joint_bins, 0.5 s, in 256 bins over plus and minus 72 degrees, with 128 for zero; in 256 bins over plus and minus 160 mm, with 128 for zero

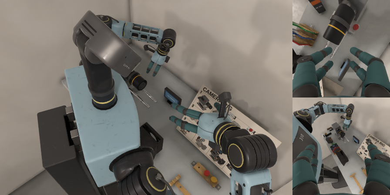R joints 46 59 0 138 128 -81 95, 282 -106 587, 4 84 -54, 96 -18 -22, 112, tips 19 -66 131, 19 66 131, -19 66 131, -19 -66 131. L joints 52 76 -63 108 -102 101 79, 368 406 253, -26 17 -95, 66 75 -5, 38, tips 19 27 131, 19 -27 131, -19 -27 131, -19 27 131. Torso joints 921. Base. Camera 19 -397 1113, 23 58 -78, 93 -36 0

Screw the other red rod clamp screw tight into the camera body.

129 128 128 128 128 128 128 255 128 128 128 128 128 128 128 128 128 128 128 128 141 108 119 145 122 138 106 86 128 128 128 128 128 128 128 128 128 128 128 128 127 128 128 128
